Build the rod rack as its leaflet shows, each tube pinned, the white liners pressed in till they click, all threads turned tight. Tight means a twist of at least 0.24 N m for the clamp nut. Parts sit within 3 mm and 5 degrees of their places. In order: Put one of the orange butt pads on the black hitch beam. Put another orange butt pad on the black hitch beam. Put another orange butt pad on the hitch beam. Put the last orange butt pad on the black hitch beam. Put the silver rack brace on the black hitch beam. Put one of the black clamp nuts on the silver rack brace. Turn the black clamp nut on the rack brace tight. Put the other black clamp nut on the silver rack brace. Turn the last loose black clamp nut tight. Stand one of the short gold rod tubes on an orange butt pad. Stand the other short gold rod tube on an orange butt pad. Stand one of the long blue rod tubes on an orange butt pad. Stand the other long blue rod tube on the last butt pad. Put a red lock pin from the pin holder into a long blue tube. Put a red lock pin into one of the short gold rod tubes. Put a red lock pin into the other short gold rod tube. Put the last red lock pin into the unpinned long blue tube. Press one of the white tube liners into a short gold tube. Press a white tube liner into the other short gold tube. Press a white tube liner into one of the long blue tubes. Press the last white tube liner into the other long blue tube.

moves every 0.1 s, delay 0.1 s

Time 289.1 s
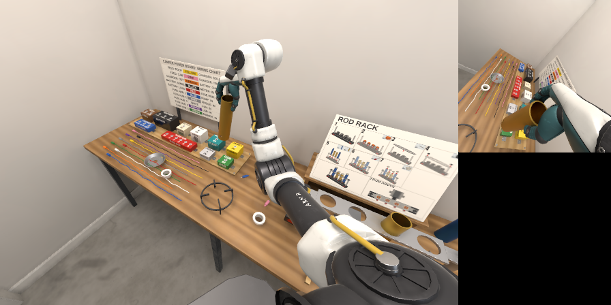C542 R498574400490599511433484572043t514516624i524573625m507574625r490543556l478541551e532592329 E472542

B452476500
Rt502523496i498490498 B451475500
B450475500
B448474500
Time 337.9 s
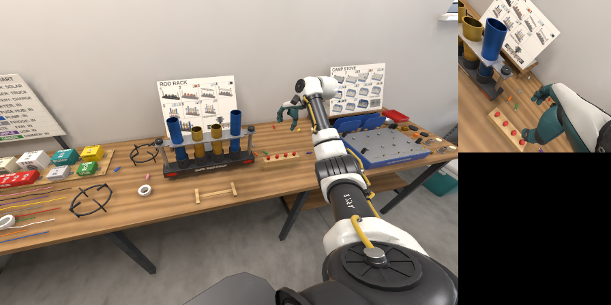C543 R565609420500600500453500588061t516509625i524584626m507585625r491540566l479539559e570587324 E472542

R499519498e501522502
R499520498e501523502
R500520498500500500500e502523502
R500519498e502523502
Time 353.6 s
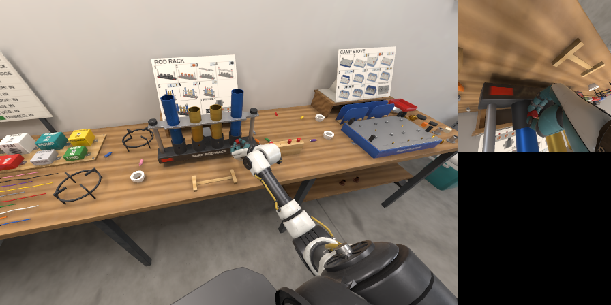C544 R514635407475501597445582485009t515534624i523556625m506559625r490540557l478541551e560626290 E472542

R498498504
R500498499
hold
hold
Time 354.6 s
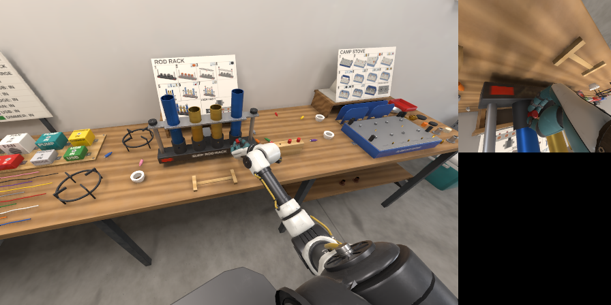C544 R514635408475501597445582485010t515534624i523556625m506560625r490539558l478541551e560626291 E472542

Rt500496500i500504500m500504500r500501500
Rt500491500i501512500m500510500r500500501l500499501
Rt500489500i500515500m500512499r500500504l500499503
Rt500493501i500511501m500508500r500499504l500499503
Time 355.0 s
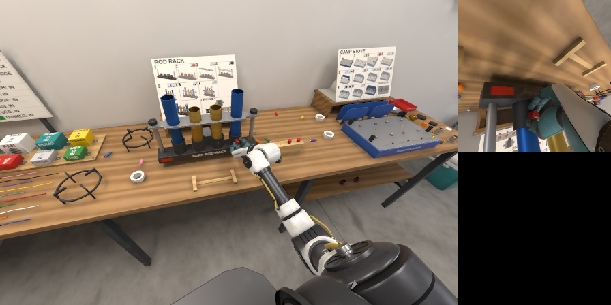C544 R514635408475501597445582485023t515527624i524563625m506567625r490540558l478541552e560626290 E472542

R499498498m500503500r500501505l501499505
Rr500501504l500500504
Rr500501503l500500503
Rr500500502l500500502
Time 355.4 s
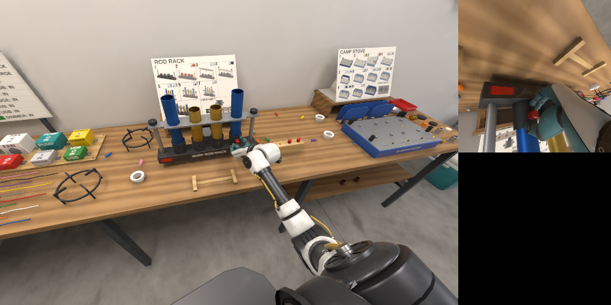C544 R514635408475501597445582485035t514522625i524572626m506572625r490540563l479540556e560626290 E472542

Rr500500502
Rl500500501
Rl500500501
R501498494
R503498484l501499501
R506498474499500501500
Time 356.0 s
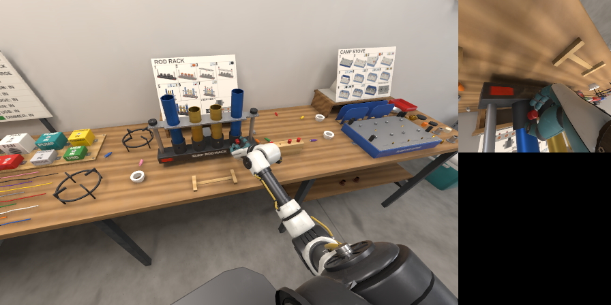C544 R514635407475501597445582485035t514522625i524572626m506572625r490540566l478540559e560626290 E472542

R508497467499502502500
R508495468498505505500
R508493472495509508500
R508490480493513511500
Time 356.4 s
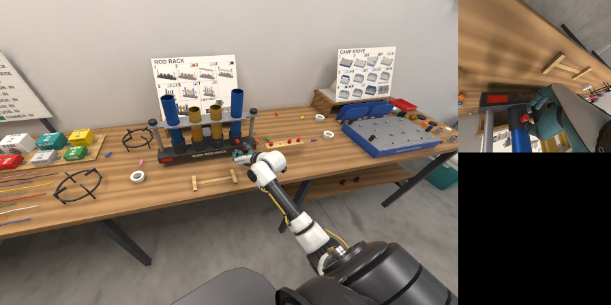C544 R517634396479503598440579485035t514522625i524572626m506572625r490540566l479539559e568627282 E472542

R510489485492514512500
R511489489493515513500
R514489493493515513500
R515490496492515513500
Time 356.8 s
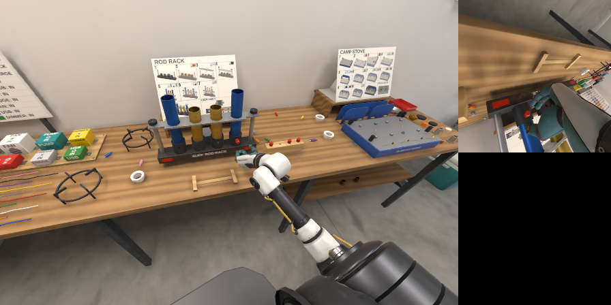C544 R522631390497511599426567490035t514522625i524572626m506572625r490540566l479539559e573626277 E472542

R516490499492515513500
R517490501492515513500
R517490503493515513500
R517490505493514513500
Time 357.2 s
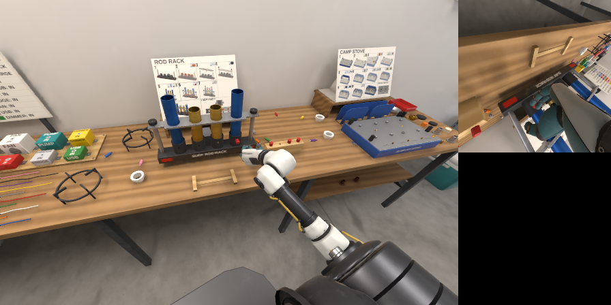C544 R528628390512521597416554498035t514522625i524572626m506572625r490540566l479539559e578623278 E472542

R517491506492514513500
R517491507492515513500
R516491508492515513500
R516491508493515512500
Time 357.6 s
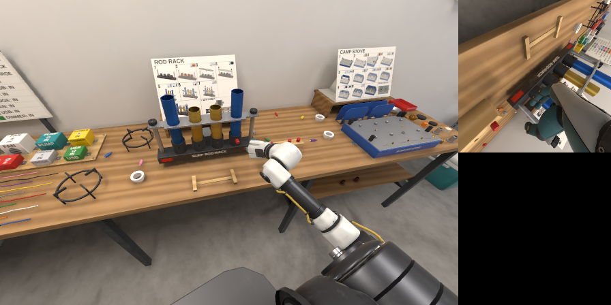C544 R537625393527536589408537513035t514522625i524572626m506572625r490540566l479539559e585617282 E472542

R516492509492515512500
R517492509492515512500
R517492510492514513500
R517492510493514513500
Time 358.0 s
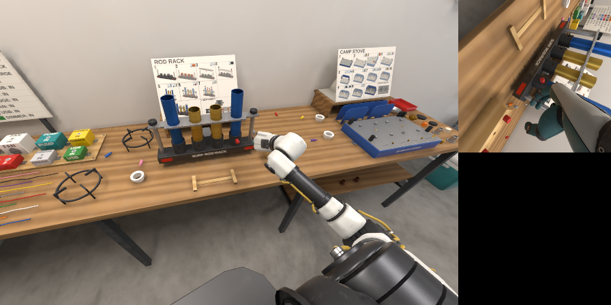C544 R543624395535549580407525526035t514522625i524572626m506572625r490540566l479539559e588612287 E472542

R517493511493515513500
R517493511492515513500
R517493511492515513500
R517492512493514512500
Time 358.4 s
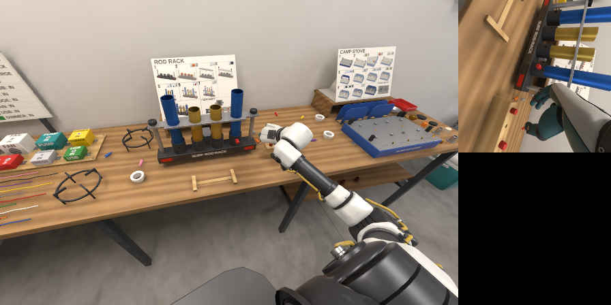C544 R551622400540565565411511544035t514522625i524572626m506572625r490540566l479539559e591606292 E472542

R516494512492514512500
R517494513492515512500
R517494512492515513500
R517494512493515513500
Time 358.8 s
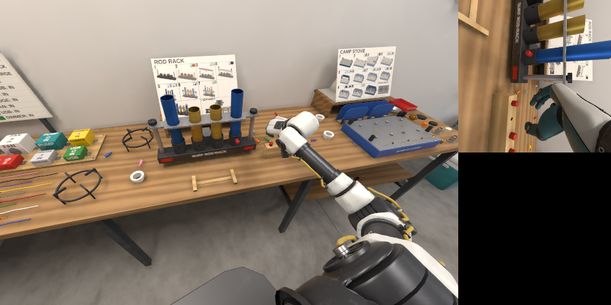C544 R558621404539578549420502560035t514522625i524572626m506572625r490540566l479539559e591602297 E472542

R517495512493514513500
R518496513493515513500
R518496513492515512500
R517497513492514512500
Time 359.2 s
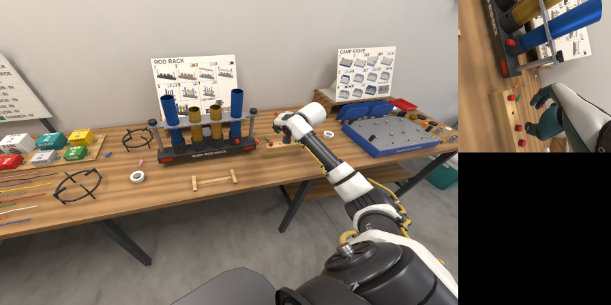C544 R565620409533588534434496575035t514522625i524572626m506572625r490540566l479539559e590599302 E472542

R517497513492514512500
R517498513493515513500
R517500512493515513500
R517502512493515512500
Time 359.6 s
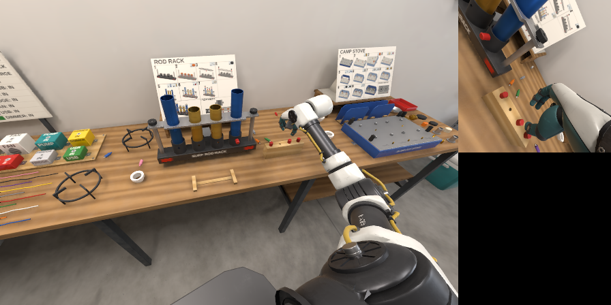C544 R571620414522596518450495587035t514522625i524572626m506572625r490540566l479539559e585597308 E472542

R516504511492514512500
R514506511492514512500
R514507510493515513500
R512506508494513510500
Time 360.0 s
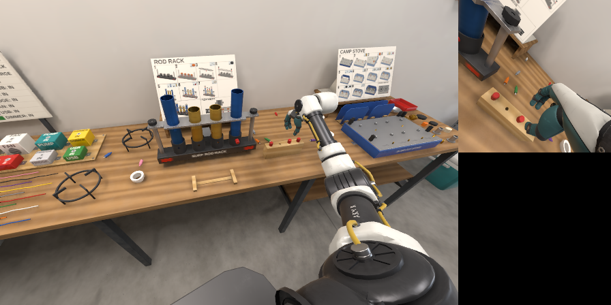C544 R577623418507600504468498595035t514522625i524572626m506572625r490540566l479539559e579594315 E472542

R507503503497507506500
hold
R500497498
hold
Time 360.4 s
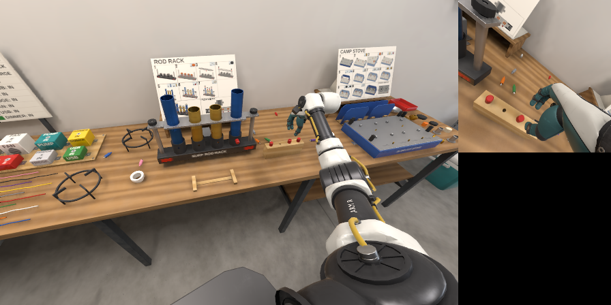C544 R579625420499600500477500597035t514522625i524572626m506572625r490540566l479539559e575591318 E472542

R499499498
R499515498
R498533497
R498540497
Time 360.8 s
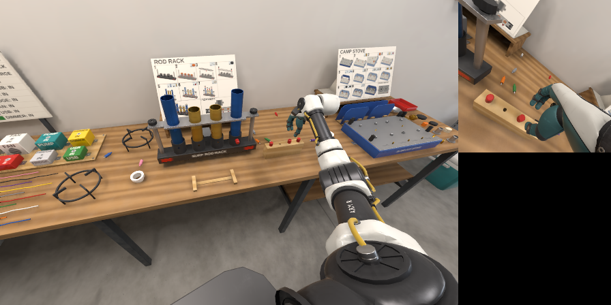C544 R579628420500600500477500597035t514522625i524572626m506572625r490540566l479539559e575592318 E472542

R498532498
R499517498
R499506498
hold
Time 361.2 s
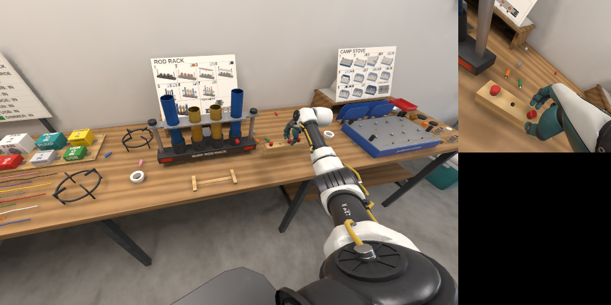C544 R579640419500600500477500597035t514522625i524572626m506572625r490540566l479539559e573596317 E472542

hold
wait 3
R500497497
R500496497
hold
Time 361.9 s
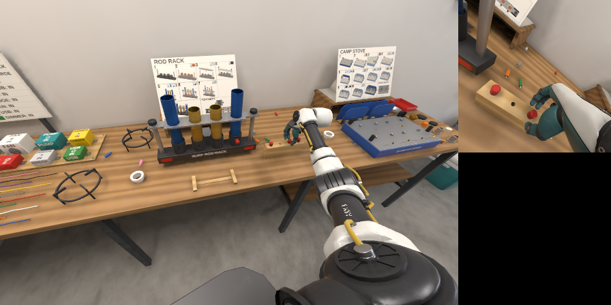C544 R579640419500600500477500597035t514522625i524572626m506572625r490540566l479539559e573596317 E472542

R500497498
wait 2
Rt501506500i500494500m500495500
hold
Rt500506500i500494500m500495500
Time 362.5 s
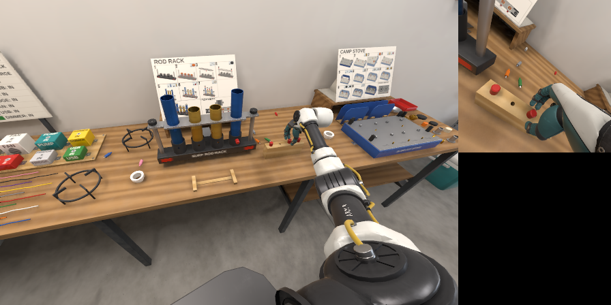C544 R579640419500600500477500597030t515525625i524569626m506570625r490540566l479539559e573596317 E472542

Rt500506500i500494500m500495500
Ri500494500m500495500
Rt500505500i500494500m501495500
Rt500506500i500494500m501495500
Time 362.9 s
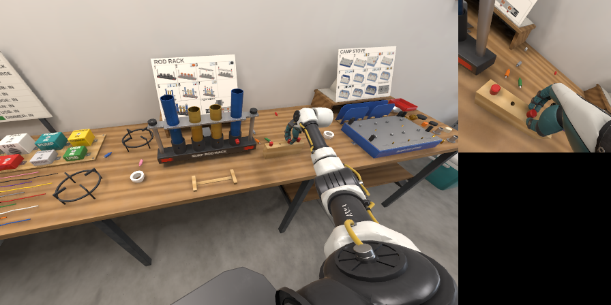C544 R579640419500600500477500597016t515532625i524562626m506563625r490540566l479539559e573596317 E472542

Ri500494500m500495500
Rt500503499i500498499m500499499
Rt501509497i499496498m499497498r500500499l500500499
Rt502515494i498494497m500494497r500500497l500500497
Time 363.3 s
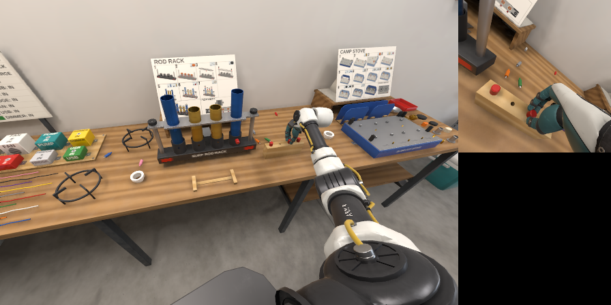C544 R579640419500600500477500597012t515533625i524558626m506561626r490540566l479539559e573596317 E472542

Rt502517494i498492497m500493497
R499490498i498491497m500492497r500500497
R499474498r500500497l501501497
R500459498
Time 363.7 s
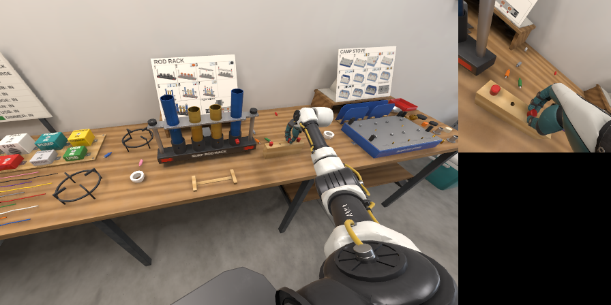C544 R579638419500600500477500597010t515535624i524558625m507561625r491540563l479539557e573596317 E472542

R500452498r500500497
R498453496501499499500r499500497l500500498
R494455494502497497500
R490462490504494494500r500501497l500500498
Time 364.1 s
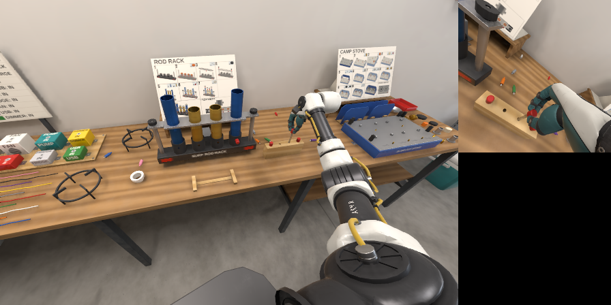C544 R579624419500600501477499597010t515535624i524558625m506561625r491540560l479540554e576592318 E472542

R485475485507490491500
R481487481509487489500
R478494479510486489500r499501499l500501499
R477497479510486489500
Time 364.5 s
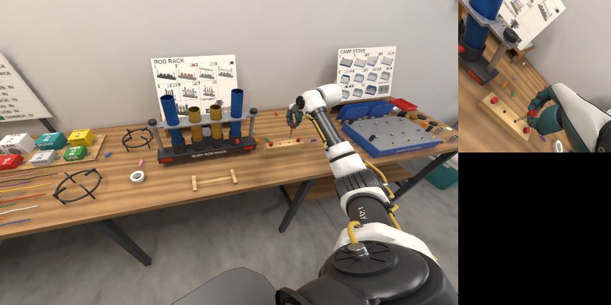C544 R573613414513599512463494593010t515535624i524558625m506561625r491541557l479540552e584592312 E472542

R476499479510486489500
R476500479510486488500r500501499l500501499
R476500479510486488500
R476500479510486489500
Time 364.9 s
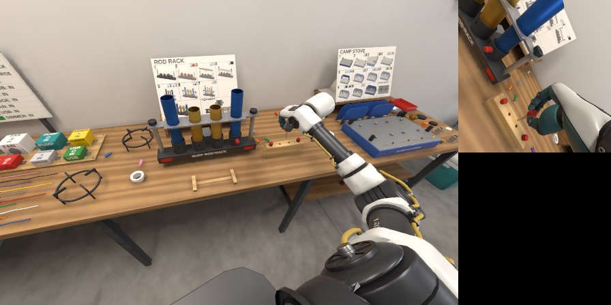C544 R565613407524593528445489583010t515535624i524558625m506561625r490542556l478541551e594592303 E472542

R476501480510485489500
R476501480510485489500
R476502480510486488500
R476502480510486488500
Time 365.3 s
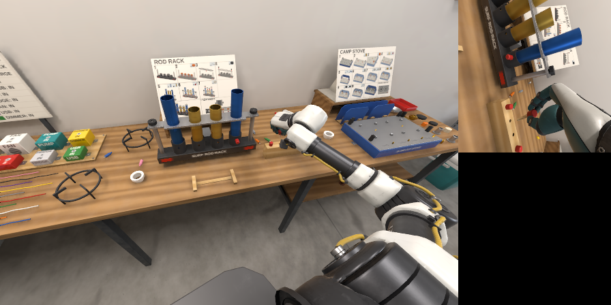C544 R556613400531583546428488569010t515535624i524558625m506561625r490542556l478542551e601589296 E472542

R477503481510486488500
R477503482510486488500
R476503482510486488500
R476503482510486489500
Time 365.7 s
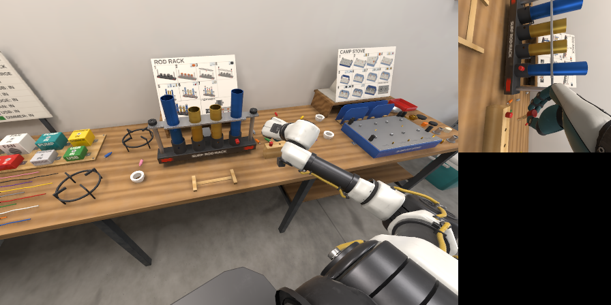C544 R548614395533572561417492555010t515535624i524558625m506561625r490542556l478542551e603590292 E472542

R477503482510486489500
R476504482510486488500
R476503483510486488500
R475504483510486488500
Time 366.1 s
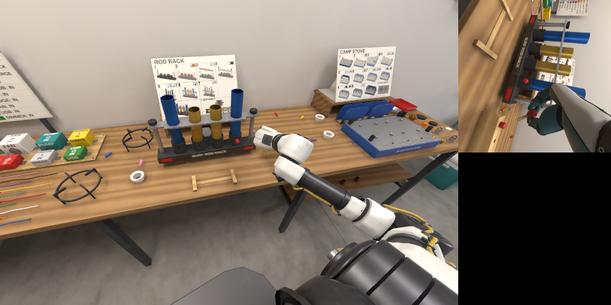C544 R538616387530556577406501535010t515535624i524558625m506561625r490542556l478542551e600600286 E472542

R476504484510486488500
R476504484511486488500
R476504485511486488500
R476504486510485488500
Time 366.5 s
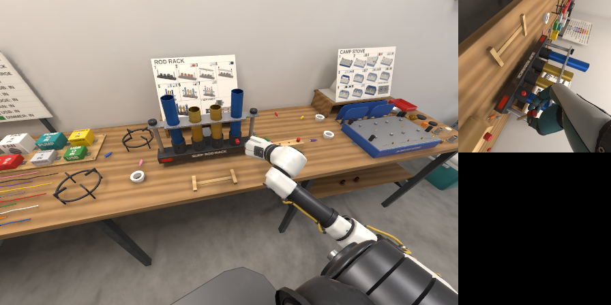C544 R530617382522540589402512518010t515535624i524558625m506561625r490542556l478542551e592613279 E472542

R475504487510485488500
R475504488510486488500
R474504488510486488500
R474504490510486488500
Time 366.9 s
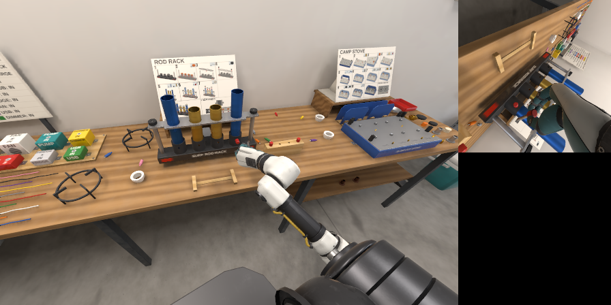C544 R520618377509525596404526503010t515535624i524558625m506561625r490542556l478542551e582623272 E472542

R474504493511485488500
R475504497511486488500
R475504501510486488500
R477504507510486488500
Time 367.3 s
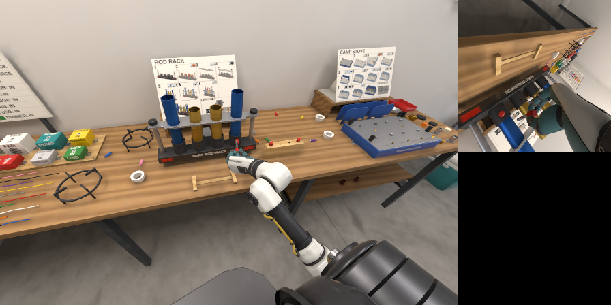C544 R510620375494510599410542490009t515535624i524558625m506561625r490542556l478542551e571630267 E472542

R480502514510485488500t501515495m499491496r500501500
R486501515509488490500
R493499509505493494500
hold
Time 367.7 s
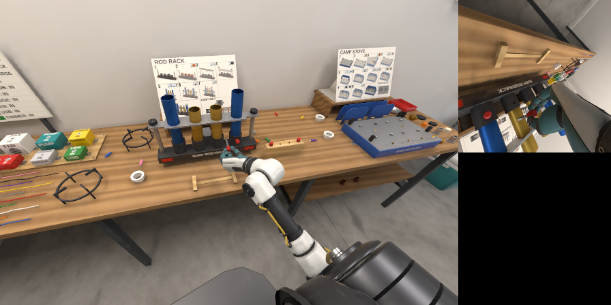C544 R503621380478500598419556482009t515535624i524558625m506561625r490543556l478542550e566631271 E472542

hold
Ri499492497r500498500
R499499499
hold
